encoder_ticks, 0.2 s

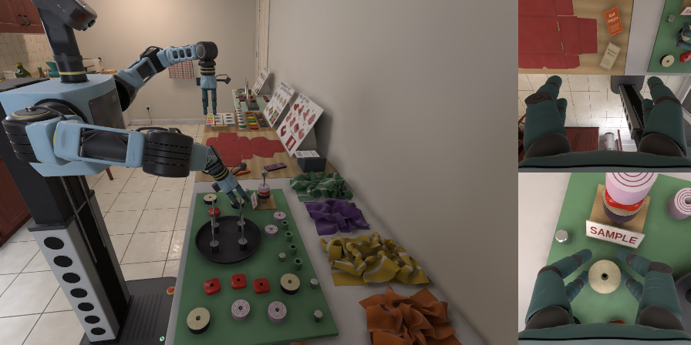R joints 88 19 -116 100 -131 57 -4, 507 -4 899, 49 12 -87, 25 -97 0, 32, tips 19 -24 130, 19 24 130, -19 29 131, -19 -29 131. L joints 143 68 -124 114 113 -98 131, 402 305 1169, 0 0 -100, 0 -100 0, 112, tips 19 66 131, 19 -66 131, -19 -66 131, -19 66 131. Torso joints 762. Base. Camera 455 -787 1444, 13 87 -48, 99 -14 2
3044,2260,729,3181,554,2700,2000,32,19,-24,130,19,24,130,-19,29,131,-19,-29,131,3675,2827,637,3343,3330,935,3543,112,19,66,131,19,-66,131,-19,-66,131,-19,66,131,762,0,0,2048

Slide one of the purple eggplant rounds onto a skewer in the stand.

3043,2260,728,3181,554,2699,2001,39,19,-28,131,19,28,131,-19,27,131,-19,-27,131,3675,2827,638,3343,3330,935,3543,112,19,66,131,19,-66,131,-19,-66,131,-19,66,131,762,0,0,2048
